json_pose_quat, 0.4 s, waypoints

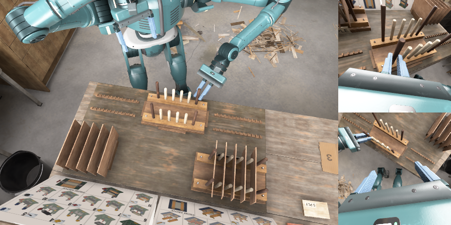R 289 -120 325, 35 8 -93, 26 -97 1, 105. L 451 63 111, 42 -70 -58, -86 -52 0, 14. Base. Camera 841 -198 874, -42 14 -90, 32 95 0
{"right": {"position": [0.289, -0.120, 0.325], "rotation": [0.018, -0.975, -0.127, -0.179], "gripper": 0.105}, "left": {"position": [0.451, 0.063, 0.111], "rotation": [0.226, 0.774, -0.437, 0.399], "gripper": 0.014}, "base": [0.000, 0.000, 0.000]}

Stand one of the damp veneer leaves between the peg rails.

{"right": {"position": [0.346, -0.171, 0.296], "rotation": [0.012, -0.984, -0.060, -0.169], "gripper": 0.047}, "left": {"position": [0.444, 0.078, 0.143], "gripper": 0.026}}
